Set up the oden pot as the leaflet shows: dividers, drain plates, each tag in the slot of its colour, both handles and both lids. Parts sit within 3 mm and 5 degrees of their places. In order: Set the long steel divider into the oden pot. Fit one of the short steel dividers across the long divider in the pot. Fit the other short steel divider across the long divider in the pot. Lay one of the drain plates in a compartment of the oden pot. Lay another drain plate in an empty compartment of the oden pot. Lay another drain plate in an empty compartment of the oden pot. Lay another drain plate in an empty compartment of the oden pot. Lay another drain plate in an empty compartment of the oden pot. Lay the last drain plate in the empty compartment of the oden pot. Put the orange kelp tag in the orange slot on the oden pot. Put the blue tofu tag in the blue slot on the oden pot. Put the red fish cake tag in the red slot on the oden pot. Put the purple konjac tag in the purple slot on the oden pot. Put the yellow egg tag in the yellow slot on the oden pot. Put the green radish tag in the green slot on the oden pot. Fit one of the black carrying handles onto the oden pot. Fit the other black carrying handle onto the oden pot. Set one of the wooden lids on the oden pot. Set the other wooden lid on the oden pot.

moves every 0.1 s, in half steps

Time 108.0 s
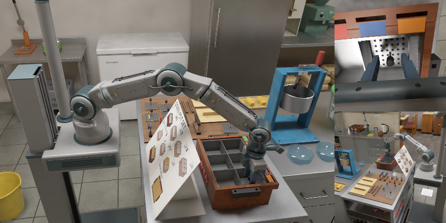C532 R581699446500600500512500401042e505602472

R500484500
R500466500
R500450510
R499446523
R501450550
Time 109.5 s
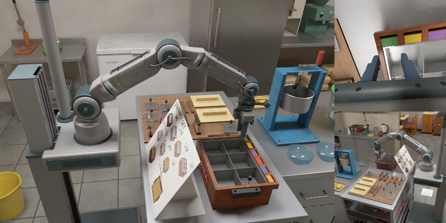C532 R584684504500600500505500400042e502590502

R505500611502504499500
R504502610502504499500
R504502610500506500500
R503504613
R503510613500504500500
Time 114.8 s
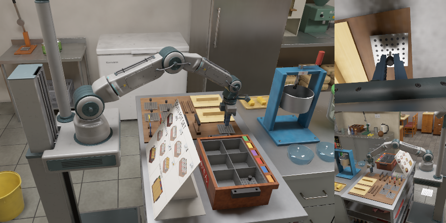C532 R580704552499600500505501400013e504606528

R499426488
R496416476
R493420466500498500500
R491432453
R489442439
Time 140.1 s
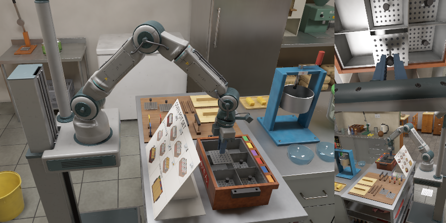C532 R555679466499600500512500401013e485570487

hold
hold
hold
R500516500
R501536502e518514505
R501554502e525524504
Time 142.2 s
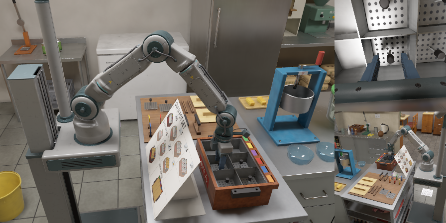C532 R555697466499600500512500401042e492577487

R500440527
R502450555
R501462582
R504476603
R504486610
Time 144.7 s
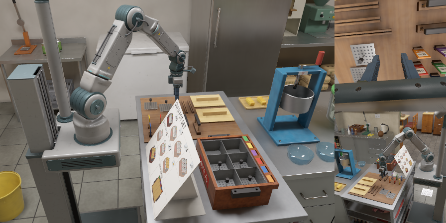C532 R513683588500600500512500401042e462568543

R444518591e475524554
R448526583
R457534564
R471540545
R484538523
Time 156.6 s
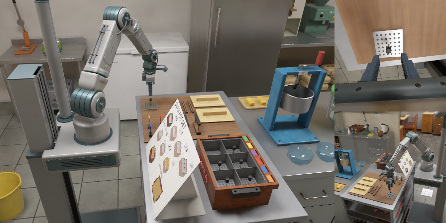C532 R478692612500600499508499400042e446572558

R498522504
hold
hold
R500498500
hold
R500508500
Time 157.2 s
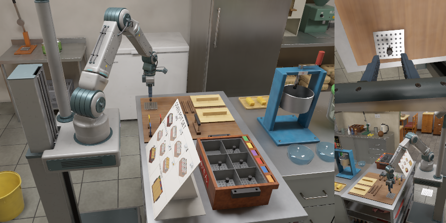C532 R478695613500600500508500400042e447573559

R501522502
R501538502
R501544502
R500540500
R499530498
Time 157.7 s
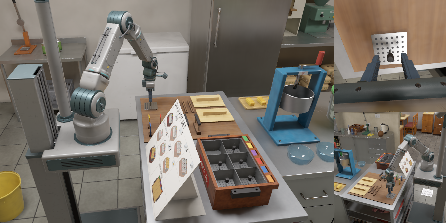C532 R478704613500600500508500400042e449578563

R499518498
hold
hold
hold
R500500500500500500460
R500500500500500500460
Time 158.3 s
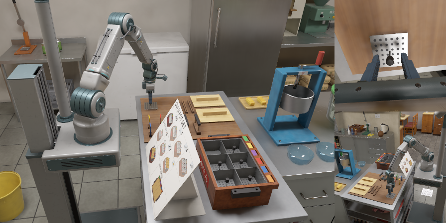C532 R478706613500600500508500400042e449579564

R500500500500500500460
R500500500500500500487
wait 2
R500488500
R502468499500502500500
R504444495500504500500
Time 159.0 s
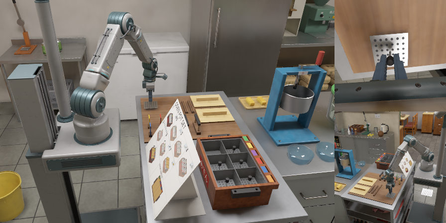C532 R478703613500600500507500400013e449578563

R509424489500508500500
R516416481500512500500
R525420473500516500500
R532432463500522500500
R539444455498524501500
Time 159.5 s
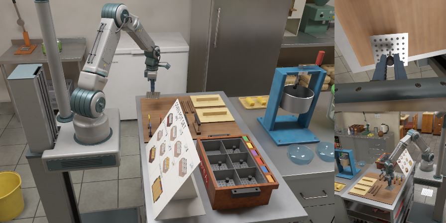C532 R482686609500600500497500400013e446567552

R548454447498526501500
R558464437500528500500
R567472428500530500500
R572482422500532500500
R576492417500532500500
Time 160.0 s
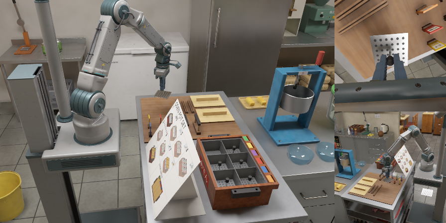C532 R498675591499600500469500405013e449561542

R576498417500534500500
R578498416499534498500e523500484
R578500416499534498500
R576500417500532500500
R578500416500532500500
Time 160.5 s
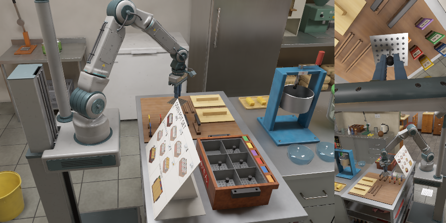C532 R515675571500600500444500417013e456561537

R577498414500532500500
R574500414500534500500
R570500412500534500500
R568500408499534498500
R561498406499534498500
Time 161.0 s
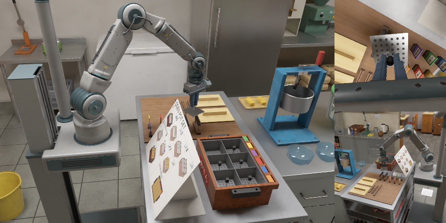C532 R536675546499600500420500440013e466564532

R556498402499534498500
R551500398500532500500
R544500396500532500500
R535500393500534500500
R525498390500534500500
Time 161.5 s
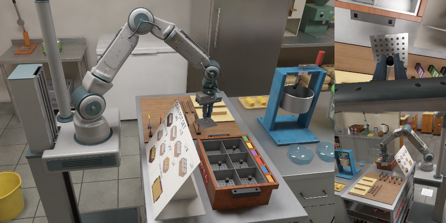C532 R548675519500600500406500466013e475567524

R518500390500530500500
R515502392499526498500
R513506403499520498500
R510508420500512500500
R507512441500506500500
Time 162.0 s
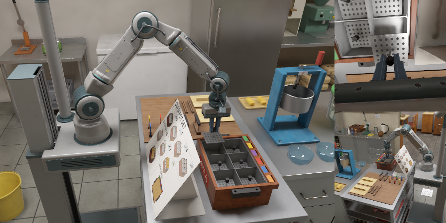C532 R552676493500600500401500487013e481568515

R505516465
R501514484
hold
hold
hold
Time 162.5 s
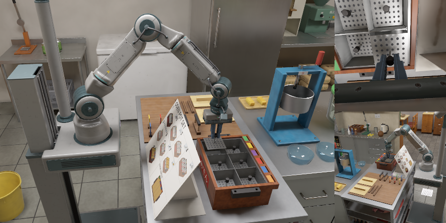C532 R552679488500600500401500487013e483570513

hold
hold
R498500501
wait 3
R501518502
R501536502
R503554500
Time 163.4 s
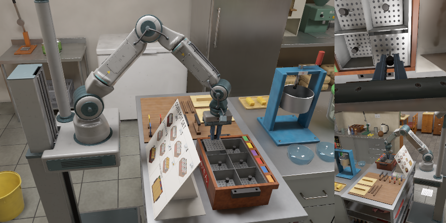C532 R552682489500600500401500487013e485571513

R500560500502500499500
R500562500
R500554500
R500540500e519524506
R500526500
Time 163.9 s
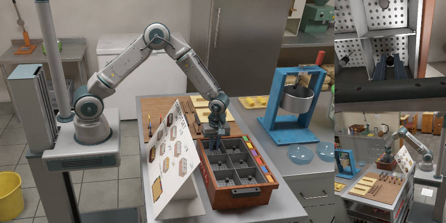C532 R552697489500600501401500487013e491578513

R500514500
hold
hold
R500500500
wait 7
R500500500500500500521
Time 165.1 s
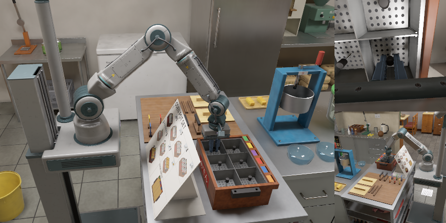C532 R552698489500600501401501488013e492579513

hold
hold
hold
R500494500
R499478498
R498460501
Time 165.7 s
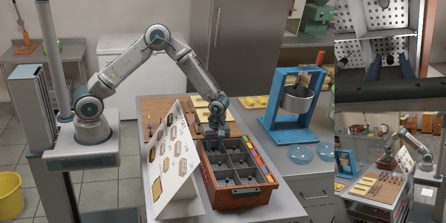C532 R552697489500600501401501488034e491578513

R494452516
R490454539497500500500
R483466570492500499500
R478476594487500499500
R475486608484500499500
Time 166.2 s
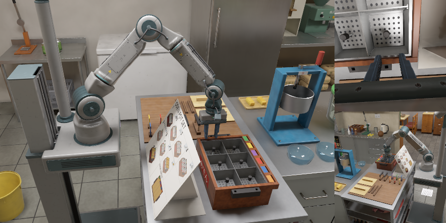C532 R549686502501600496401501487034e482572523

R474492609484500499500
R471496608484500499500
R469498610484500499500
R465500607483500497500
R459500605483502497500
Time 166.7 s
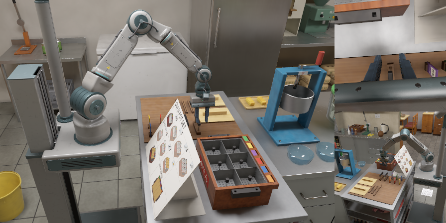C532 R543685527503598483401500487034e470573544

R451500601484500499500
R443498593484500499500
R433498579484500499500
R421500565484500499500
R411502550484500499500
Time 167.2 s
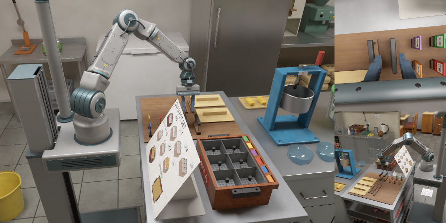C532 R527685553504594467401500488034e454576559

R407508538487500499500
R420518529490500500500
R439526521
R465530513496500501500
R483526504
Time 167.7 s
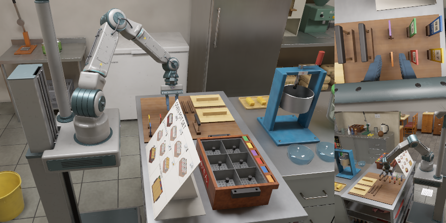C532 R509690560505591460401500487034e441578566

R497516500
hold
hold
hold
R500516500
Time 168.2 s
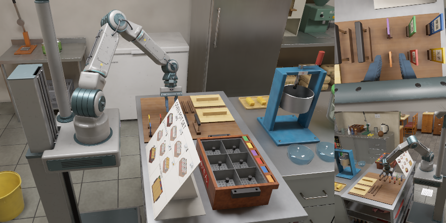C532 R508692560505591459401500487034e441579567

R501532502
R501542502
R501542502
R499536498
R500524500
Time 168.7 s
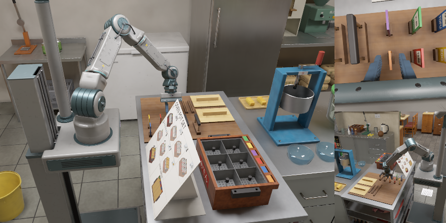C532 R508701561505591459401500487034e444585570

R500512500
hold
hold
hold
R500500500500500500466
hold
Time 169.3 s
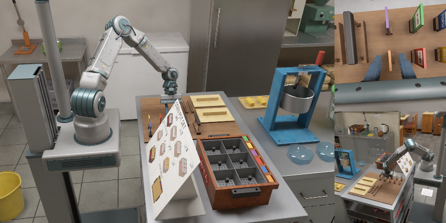C532 R508703561505591459401500487029e445586571

hold
hold
R500490497
R500472497
R502448496
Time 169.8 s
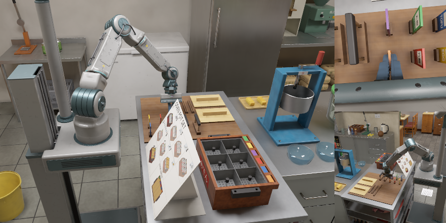C532 R508700561505591459401500487003e444584570

R507428493
R514418485
R522420475
R532430463e503468469
R544440452e514476471
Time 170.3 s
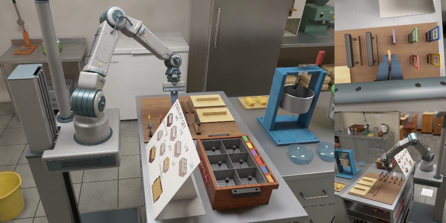C532 R512683557505591460401500487003e442574561

R556452441e526482472
R564462431e536488472
R570474426
R574484421
R578494416
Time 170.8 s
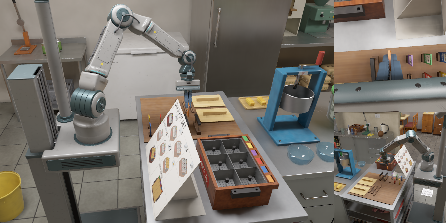C532 R529672538504591459401499488003e452571554

R579498415
R579500415
R578500416
R579500415
R579500415
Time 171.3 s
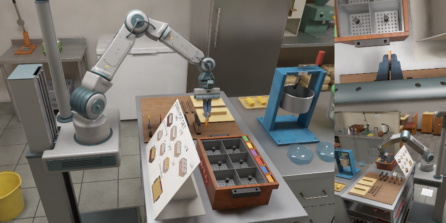C532 R547672518504591459401499488003e470576547

R579500415
R578500416
R577498414
R574498411
R573500409
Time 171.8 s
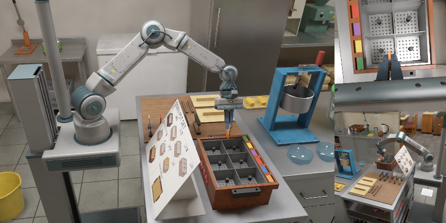C532 R569672493504591460401499488003e487584535

R570500409
R568500406
R564500404500500497500
R560500401
R556498399
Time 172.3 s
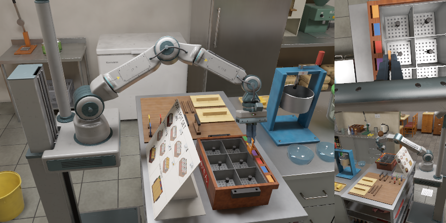C532 R586672468505591460401500488003e502595517

R552500400
R549502399
R543504408
R536508423
R527512444
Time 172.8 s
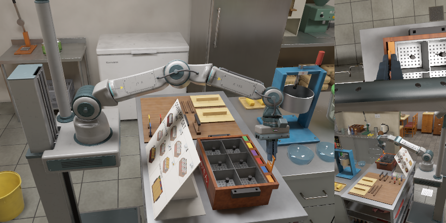C532 R597673445505592460401500488003e512611495

R514514468
R508512487
R502506496
R502504499
hold
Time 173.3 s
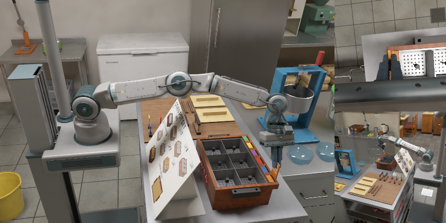C532 R600676439505592460401500488003e513617489

R500500500
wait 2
R500502500
R500508500
R499512498500500503500
R500512500
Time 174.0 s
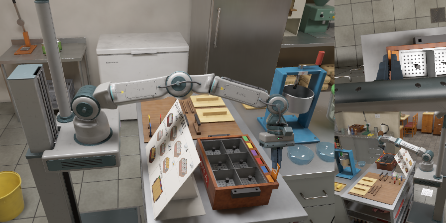C532 R600677439505591460401499488003e514618489

R502512499500500500500
R500510500
R498510501
R500512500
R500512500
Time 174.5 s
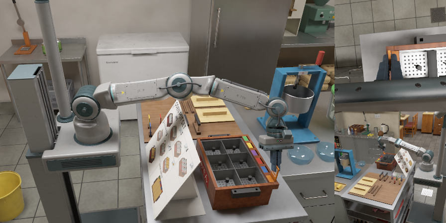C532 R600680439505591460401500488003e514619489

R500512500
R500510500
R500508500
hold
hold
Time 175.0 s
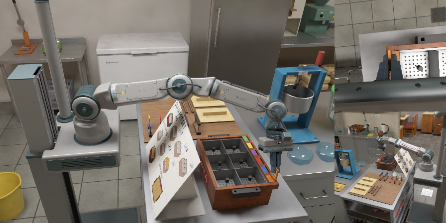C532 R600682439505591460401500488003e514620489

R500504500501500502531
hold
R500502500500500500500
hold
R498486501
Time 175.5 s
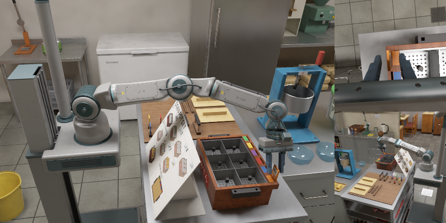C532 R600682439504592460401499488034e514620489

R499470498
R497458502
R491458511
R479468532
R461480559
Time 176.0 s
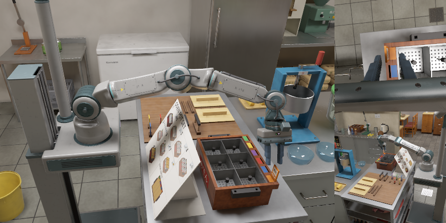C532 R597674443504592460401499488034e512612493

R446490580
R438496590503500500500
R437500591e454434588
R435502592
R435500595503502500500
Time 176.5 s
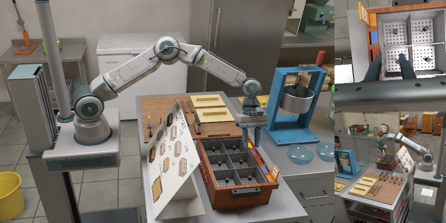C532 R583673464505592461401500487034e501592516

R436500594
R437500591504500502500
R436502594
R436500594
R436500594503500500500
